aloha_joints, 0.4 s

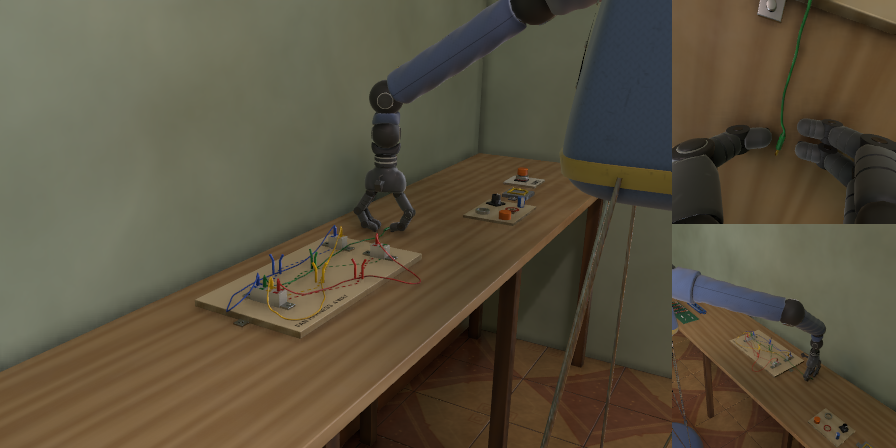R joints 79 49 -116 69 -55 5 102, 804 -557 5, 0 0 -100, 98 20 0, 28, tips 0 -26 159, 15 25 160, -15 25 160. Torso joints 898. Base. Camera -66 1033 604, 52 -80 -31, -84 -54 0
[1.375, 0.850, -2.027, 1.207, -0.958, 0.079, 1.782, 0.19, 0.000, -0.026, 0.159, 0.015, 0.025, 0.160, -0.015, 0.025, 0.160, 0.898, 0.000, 0.000, 0.000]

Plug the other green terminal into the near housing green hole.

[1.359, 0.842, -2.024, 1.189, -0.946, 0.081, 1.775, 0.19, 0.000, -0.026, 0.159, 0.015, 0.024, 0.160, -0.015, 0.025, 0.160, 0.897, 0.000, 0.000, 0.000]
